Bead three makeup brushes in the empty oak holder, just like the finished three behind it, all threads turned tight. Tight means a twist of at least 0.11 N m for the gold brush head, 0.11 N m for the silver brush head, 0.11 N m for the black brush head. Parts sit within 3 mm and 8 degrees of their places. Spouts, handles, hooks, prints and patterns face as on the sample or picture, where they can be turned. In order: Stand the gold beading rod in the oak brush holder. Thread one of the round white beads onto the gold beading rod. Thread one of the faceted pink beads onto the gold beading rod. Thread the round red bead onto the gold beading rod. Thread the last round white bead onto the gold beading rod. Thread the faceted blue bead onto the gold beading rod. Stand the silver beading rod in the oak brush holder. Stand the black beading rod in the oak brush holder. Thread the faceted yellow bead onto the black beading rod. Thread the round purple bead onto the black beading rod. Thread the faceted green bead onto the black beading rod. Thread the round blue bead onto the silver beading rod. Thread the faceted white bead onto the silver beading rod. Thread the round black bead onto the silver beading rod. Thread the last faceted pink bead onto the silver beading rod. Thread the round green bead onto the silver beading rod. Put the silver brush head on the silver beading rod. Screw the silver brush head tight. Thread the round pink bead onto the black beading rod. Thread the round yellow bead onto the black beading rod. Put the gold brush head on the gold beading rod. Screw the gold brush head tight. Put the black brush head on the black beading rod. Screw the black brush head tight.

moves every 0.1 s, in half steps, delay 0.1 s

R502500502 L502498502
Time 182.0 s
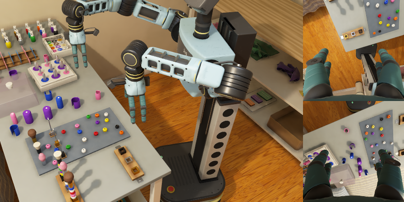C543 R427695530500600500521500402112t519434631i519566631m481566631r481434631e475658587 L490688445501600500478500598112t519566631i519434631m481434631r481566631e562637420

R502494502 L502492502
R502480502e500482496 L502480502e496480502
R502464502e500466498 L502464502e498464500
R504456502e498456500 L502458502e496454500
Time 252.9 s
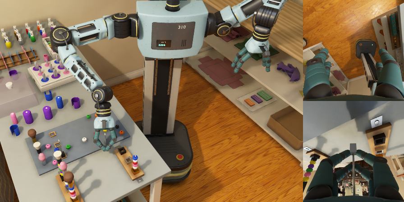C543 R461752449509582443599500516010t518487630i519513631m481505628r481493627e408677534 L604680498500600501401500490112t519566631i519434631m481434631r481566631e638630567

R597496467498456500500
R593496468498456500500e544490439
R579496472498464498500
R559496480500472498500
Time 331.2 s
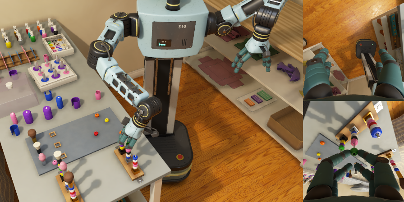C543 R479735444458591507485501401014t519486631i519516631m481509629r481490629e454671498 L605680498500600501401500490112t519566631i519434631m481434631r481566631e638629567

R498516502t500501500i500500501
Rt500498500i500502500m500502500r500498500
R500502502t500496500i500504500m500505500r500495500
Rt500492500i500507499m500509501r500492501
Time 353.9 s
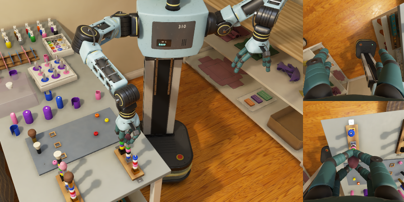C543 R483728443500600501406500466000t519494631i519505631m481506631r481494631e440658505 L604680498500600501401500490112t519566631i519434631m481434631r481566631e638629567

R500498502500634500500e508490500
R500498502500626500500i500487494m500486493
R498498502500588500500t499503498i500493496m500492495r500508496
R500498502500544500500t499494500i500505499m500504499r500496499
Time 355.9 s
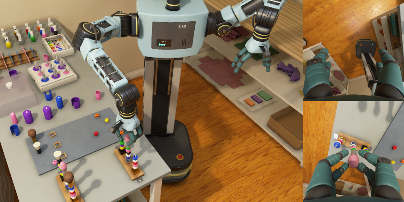C543 R483728443500600500418500557022t519481631i519519631m481519631r481481631e441655505 L604680498500600501401500490112t519566631i519434631m481434631r481566631e638629567

R500500502500368500500e498512498
R498500502500366500500
R500500502500366500500
R498500502500366500500e498512498
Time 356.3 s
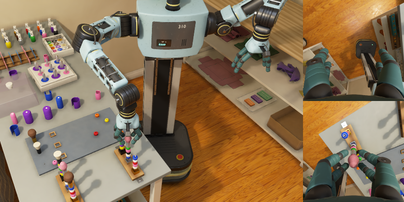C543 R483728443500600501402500481022t519481631i519519631m481519631r481481631e440657505 L604680498500600501401500490112t519566631i519434631m481434631r481566631e638629567

R500498502500366498500
R500498502500366498500
R500498502500366500500e500510498
R498498502500366500500
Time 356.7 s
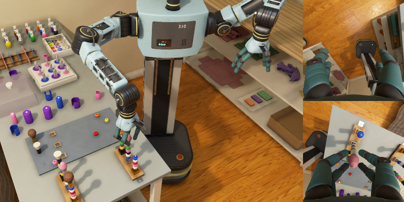C543 R483728443500600501448500415022t519481631i519519631m481519631r481481631e439659505 L604680498500600501401500490112t519566631i519434631m481434631r481566631e638629567

R498500502500366500500
R500500504500366500500e500508498
R500500502500366500500
R500498502500366500500
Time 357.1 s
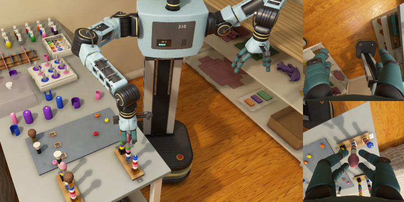C543 R483728443500600500528500404022t519481631i519519631m481519631r481481631e439661505 L604680498500600501401500490112t519566631i519434631m481434631r481566631e638629567

R498498502500366500500e500508498
R498500504500366500500
R500498502500366500500
R500500502500366500500e502504498
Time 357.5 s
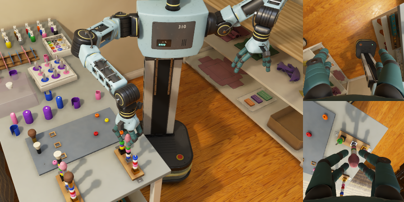C543 R483728443500600500590500457022t519481631i519519631m481519631r481481631e438662505 L604680498500600501401500490112t519566631i519434631m481434631r481566631e638629567

R500500502500366500500
R500498502500366500500
R500498502500366500500
R498498502500366500500e500506500
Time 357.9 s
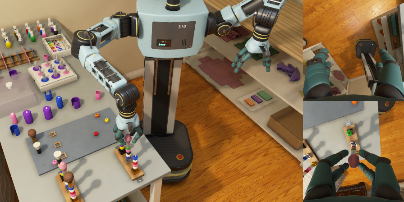C543 R483728443500600500593500538022t519481631i519519631m481519631r481481631e438664505 L604680498500600501401500490112t519566631i519434631m481434631r481566631e638629567

R498500502500366500500
R498500504500366500500
R500500504500366500500t500504500i500495500m500495500r500504500e500506500
R500498502498366500500
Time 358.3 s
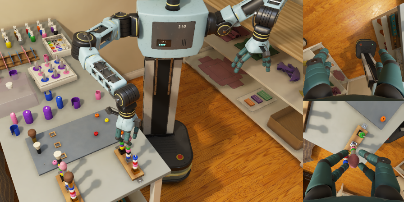C543 R483728443500600500534500594022t519481631i519519631m481519631r481481631e437665505 L604680498500600501401500490112t519566631i519434631m481434631r481566631e638629567

R500498502498374500500t500504500i500495500m500495500r500504500
R500498502500412500500t500504500i500495500m500495500r500504500
R500500502t500504500i500495500m500495500r500504500
Rt500504500i500495500m500495500r500504500
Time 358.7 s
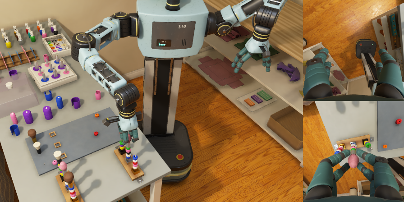C543 R483728443500600500461500592011t519486631i519514631m481514631r481485631e437666505 L604680498500600501401500490112t519566631i519434631m481434631r481566631e638629567

R498500502500506500500t500504500i500495500m500495500r500504500
R498500504498546500500t500504500i500495500m500495500r500504500e502494498
R498500504498590500500t500504500i500495500m500495500r500504500
R500498502500622500500t500504500m500496500r500504500e504490500
